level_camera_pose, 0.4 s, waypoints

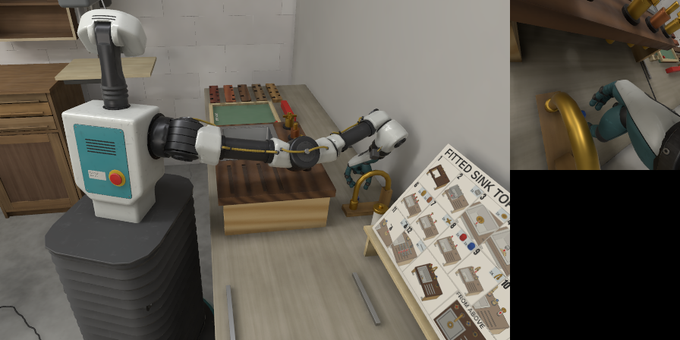R 372 719 1041, 14 99 -10, -78 17 60, 32, tips 15 23 124, 23 71 125, 7 70 125, -10 40 66, -22 39 59. Base. Camera 786, 0 54 84, 100 -1 0
R593680510514599490422517560032t500500500i500500500m500500500r500500500l500500500 B500500500

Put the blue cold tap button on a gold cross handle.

R592692510514598489422518560032
